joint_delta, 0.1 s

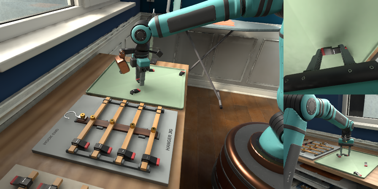R joints 1 18 92 0 70 -27, 819 -11 39, 0 0 -100, -45 89 0, 49. Base. Camera 738 764 467, 7 -83 -55, -99 -12 4

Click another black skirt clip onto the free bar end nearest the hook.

R491500474500526603490
